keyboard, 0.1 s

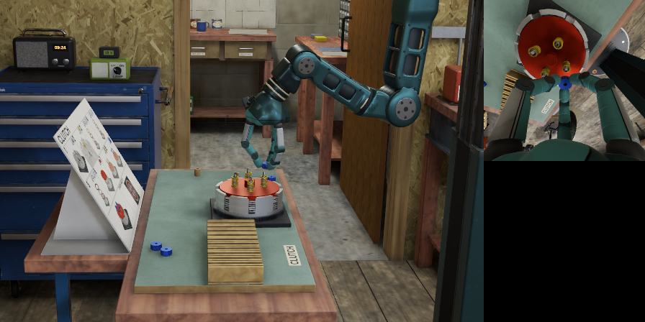R 64 447 1568, -1 100 -1, 100 1 3, 17, tips 0 -16 152, 16 9 152, -15 9 152. Base. Camera 597, 0 27 96, 100 -2 0

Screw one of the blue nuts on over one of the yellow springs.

> a1 f1 w3 x15
